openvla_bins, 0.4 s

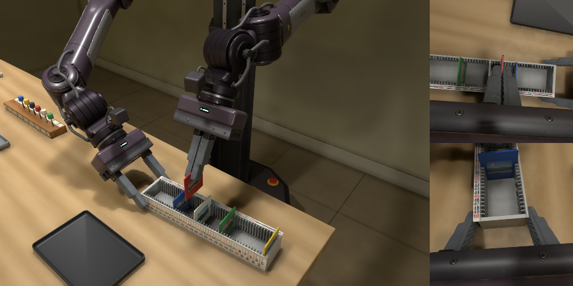R -121 95 695, 63 77 2, -56 47 -68, 62. L -35 49 595, -28 95 13, -84 -31 45, 1. Camera 490, 0 -83 -56

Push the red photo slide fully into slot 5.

128 128 128 128 128 128 121 184 149 97 128 128 128 0
